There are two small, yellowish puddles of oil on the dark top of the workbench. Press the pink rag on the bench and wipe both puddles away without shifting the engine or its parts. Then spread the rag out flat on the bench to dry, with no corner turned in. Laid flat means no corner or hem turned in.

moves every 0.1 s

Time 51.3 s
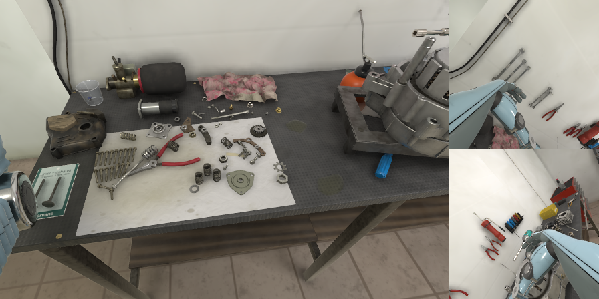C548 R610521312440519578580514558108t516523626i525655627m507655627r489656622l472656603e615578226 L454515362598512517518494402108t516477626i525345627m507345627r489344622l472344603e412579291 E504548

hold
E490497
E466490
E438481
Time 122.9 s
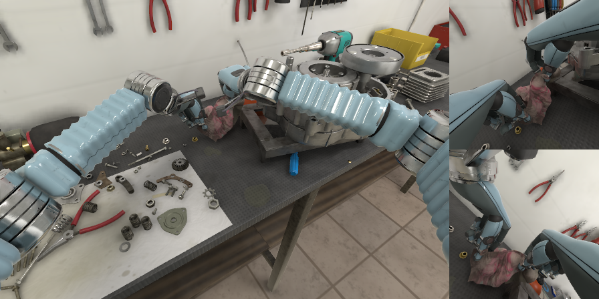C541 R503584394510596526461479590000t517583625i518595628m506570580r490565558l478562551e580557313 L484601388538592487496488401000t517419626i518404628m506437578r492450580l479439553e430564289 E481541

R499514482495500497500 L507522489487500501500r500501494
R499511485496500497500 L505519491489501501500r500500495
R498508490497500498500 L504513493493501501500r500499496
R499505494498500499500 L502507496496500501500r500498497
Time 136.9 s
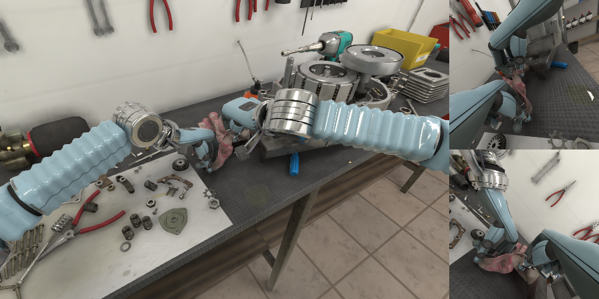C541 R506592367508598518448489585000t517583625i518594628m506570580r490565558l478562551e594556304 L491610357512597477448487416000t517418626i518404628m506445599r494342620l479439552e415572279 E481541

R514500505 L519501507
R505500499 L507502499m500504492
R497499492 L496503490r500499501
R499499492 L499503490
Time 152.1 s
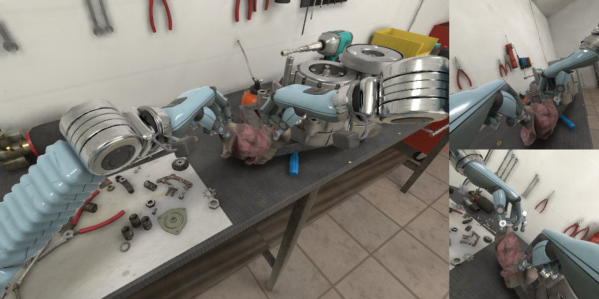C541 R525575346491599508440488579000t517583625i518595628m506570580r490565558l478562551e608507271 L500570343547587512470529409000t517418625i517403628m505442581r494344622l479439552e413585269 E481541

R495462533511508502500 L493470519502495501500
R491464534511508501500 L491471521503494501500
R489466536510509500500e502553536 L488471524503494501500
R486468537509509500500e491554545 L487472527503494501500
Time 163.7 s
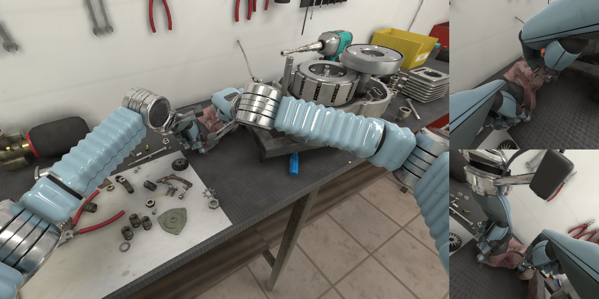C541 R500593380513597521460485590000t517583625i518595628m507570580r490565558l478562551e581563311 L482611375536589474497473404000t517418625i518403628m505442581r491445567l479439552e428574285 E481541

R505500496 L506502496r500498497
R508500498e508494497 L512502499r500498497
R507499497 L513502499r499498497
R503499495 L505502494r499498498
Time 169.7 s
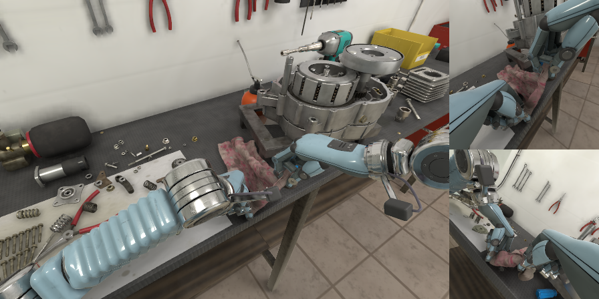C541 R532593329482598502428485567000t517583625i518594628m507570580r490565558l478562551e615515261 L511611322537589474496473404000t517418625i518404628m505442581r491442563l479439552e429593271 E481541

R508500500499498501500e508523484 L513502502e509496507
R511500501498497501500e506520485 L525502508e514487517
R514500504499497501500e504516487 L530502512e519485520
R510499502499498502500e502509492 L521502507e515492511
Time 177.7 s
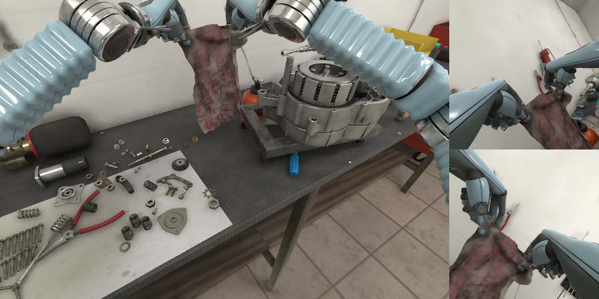C541 R503540403489587548467451581000t517583625i518594628m507570580r490565558l478562551e583547313 L476540392533583544496548412000t517418625i517403628m506442581r491442563l479439552e413551285 E481541

R482503536506501504500 L482503537506496501500
R482504535506501504500 L482505537506496501500
R482504535506501504500 L482505537506496502500
R484504533506501503500e472505510 L483504535505496502500
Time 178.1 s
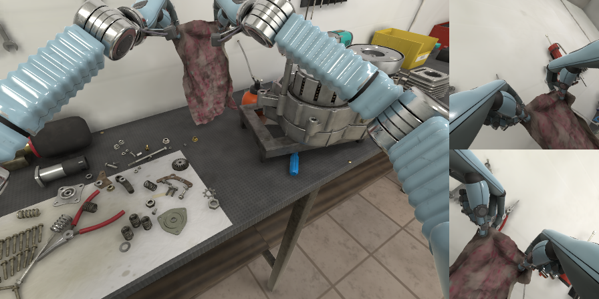C541 R495542419485583554471444578000t517583625i518594628m507570580r490565558l478562551e570552319 L467541409529580552500555416000t517418625i517403628m506442580r491442563l479439552e420550289 E481541

R485504530505501502500 L485504531505496501500
R489502522504500502500 L489503523504497501500
R493502514503500502500 L493503516503498501500
R497499507 L497501508
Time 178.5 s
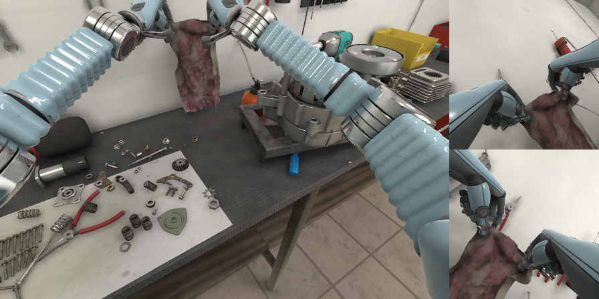C541 R491544428483580557473441576000t517583625i518594628m507570580r490565558l478562551e560553322 L463543419526578557502558419000t517418625i517403628m506442580r491442563l479439552e428546293 E481541

R499499503 L499501502501499500500
L500500500
R500500499501500500500
R501499499
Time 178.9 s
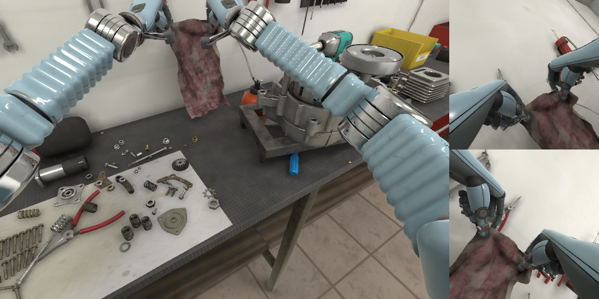C541 R490544429483580558473440575000t517583625i518594628m507570580r490565558l478562551e560553323 L463543420526578557503559419000t517418625i517403628m506442580r491442563l479439552e429546293 E481541

hold
hold
hold
hold
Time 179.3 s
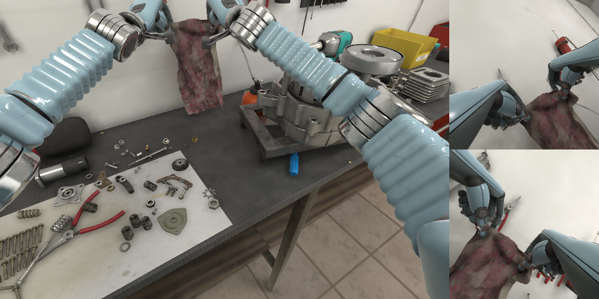C541 R491543429483580558473440575000t517583625i518594628m507570580r490565558l478562551e560553323 L463543420526578557503559419000t517418625i517403628m506442580r491442563l479439552e429546293 E481541

R500499499
hold
hold
hold
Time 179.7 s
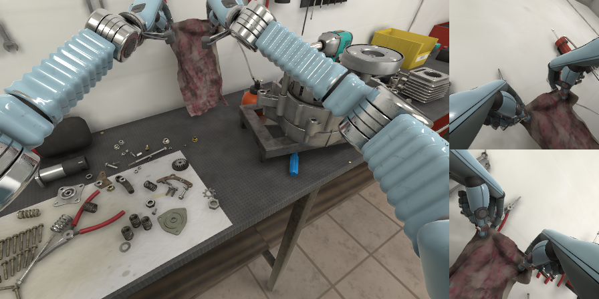C541 R491543429483580558473440575000t517583625i518594628m507570580r490565558l478562551e560553323 L463543420526578557503559419000t517418625i517403628m506442580r491442563l479439552e429546293 E481541

hold
hold
hold
hold
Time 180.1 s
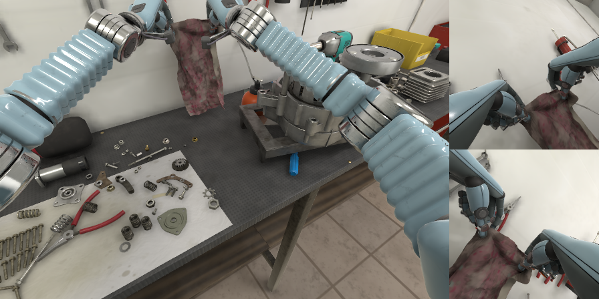C541 R491543429483580558473440575000t517583625i518594628m507570580r490565558l478562551e560553323 L463543420526578557503559419000t517418625i517403628m506442580r491442563l479439552e429546293 E481541

hold
hold
hold
hold
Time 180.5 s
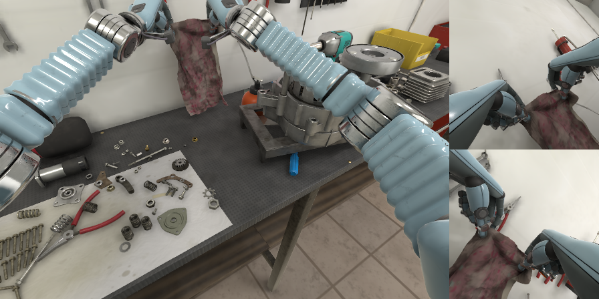C541 R491543429483580558473440575000t517583625i518594628m507570580r490565558l478562551e560553323 L463543420526578557503559419000t517418625i517403628m506442580r491442563l479439552e429546293 E481541

hold
hold
hold
hold
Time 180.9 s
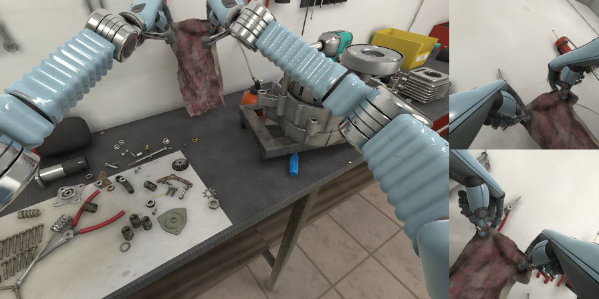C541 R491543429483580558473440575000t517583625i518594628m507570580r490565558l478562551e560553323 L463543420526578557503559419000t517418625i517403628m506442580r491442563l479439552e429546293 E481541

hold
hold
hold
hold
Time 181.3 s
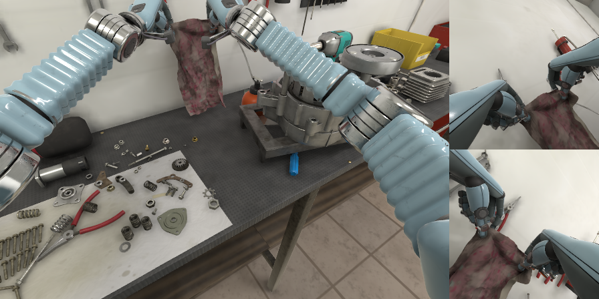C541 R490543429483580558473440575000t517583625i518594628m507570580r490565558l478562551e560553323 L463543420526578557503559419000t517418625i517403628m506442580r491442563l479439552e429546293 E481541

hold
hold
hold
hold
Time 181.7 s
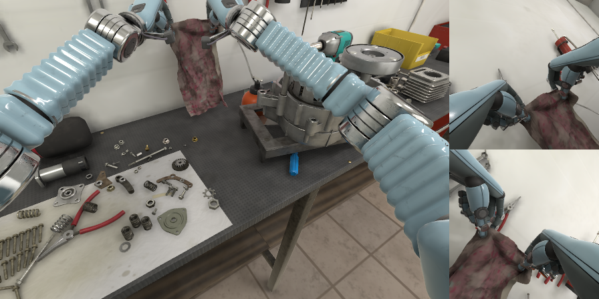C541 R490543429483580558473440575000t517583625i518594628m507570580r490565558l478562551e560553323 L463543420526578557503559419000t517418625i517403628m506442580r491442563l479439552e429546293 E481541

hold
hold
hold
hold
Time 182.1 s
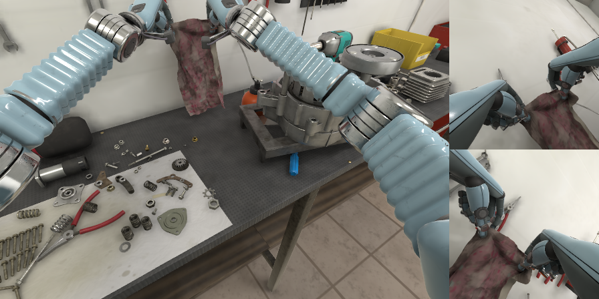C541 R490543429483580558473440575000t517583625i518594628m507570580r490565558l478562551e560553323 L463543420526578557503559419000t517418625i517403628m506442580r491442563l479439552e429546293 E481541

hold
hold
hold
hold
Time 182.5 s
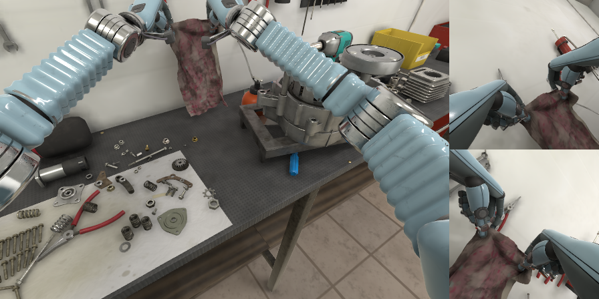C541 R490543429483580558473440575000t517583625i518594628m507570580r490565558l478562551e560553323 L463543420526578557503559419000t517418625i517403628m506442580r491442563l479439552e429546293 E481541

hold
hold
hold
hold
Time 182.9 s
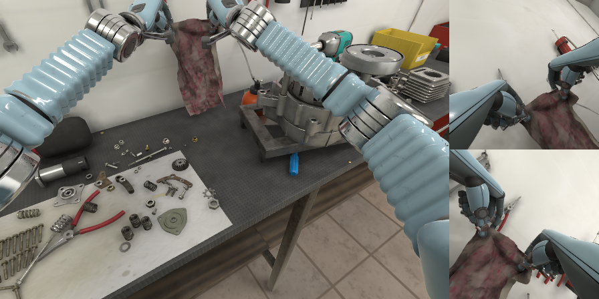C541 R491543429483580558473440575000t517583625i518594628m507570580r490565558l478562551e560553323 L463543420526578557503559419000t517418625i517403628m506442580r491442563l479439552e429546293 E481541

hold
hold
hold
hold
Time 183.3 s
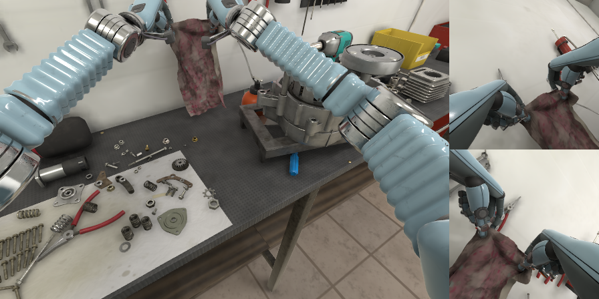C541 R491543429483580558473440575000t517583625i518594628m507570580r490565558l478562551e560553323 L463543420526578557503559419000t517418625i517403628m506442580r491442563l479439552e429546293 E481541

hold
hold
hold
hold
